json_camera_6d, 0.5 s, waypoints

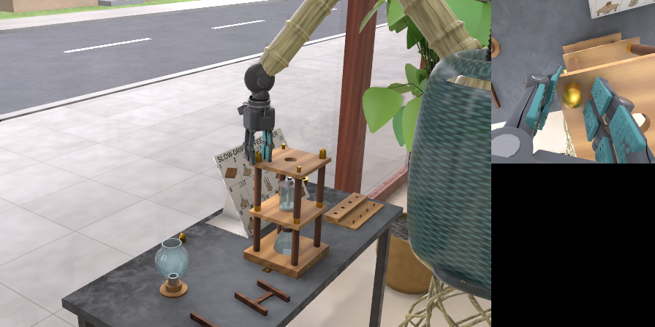R 38 -24 1639, -1 93 36, 91 -14 39, 40. Base. Camera 919, 1 -93 -36
{"arm": {"position": [0.038, -0.024, 1.639], "rotation": [-0.411, -0.332, 0.849, 0.912, -0.143, 0.385], "gripper": 0.040}, "base": [0.000, 0.000, 0.000]}

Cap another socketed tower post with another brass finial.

{"arm": {"position": [0.038, -0.049, 1.630], "rotation": [-0.409, -0.333, 0.850, 0.913, -0.142, 0.383], "gripper": 0.039}, "base": [0.000, 0.000, 0.000]}
